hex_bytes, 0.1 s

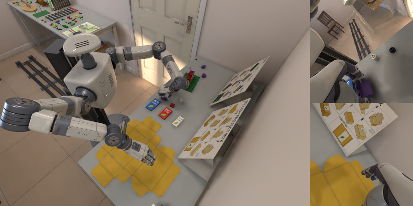R -81 800 311, 0 100 0, 97 0 -23, 96, tips 15 -12 123, 21 106 124, 4 106 125, -13 107 122, -28 104 102. L 53 906 777, -7 99 -10, 82 0 -57, 26, tips 15 -25 124, 24 -65 125, 6 -66 125, -10 -40 63, -21 -39 57. Base. Camera 930, -2 78 63, 100 2 0

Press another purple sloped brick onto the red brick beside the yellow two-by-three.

8008008008008008000008008008008008008008008008008008008008008008008508257A87D88016CAE298008008008008008008008008008008008008068097F0800800800
